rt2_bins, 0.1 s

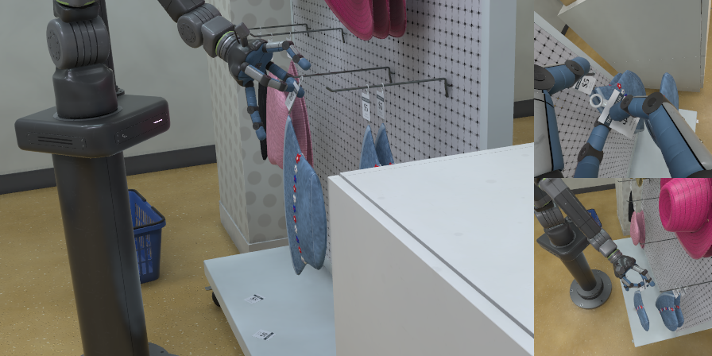R 613 -69 943, 88 -14 -46, -48 -11 -87, 150, tips 0 -57 147, -8 -1 132, 0 113 129, -19 1 151. Camera 1366 -1437 1298, -49 81 -32, 87 49 -7

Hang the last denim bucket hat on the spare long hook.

0 135 124 127 128 129 128 0 128 128 128 128 128 128 128 128 128 128 128 128
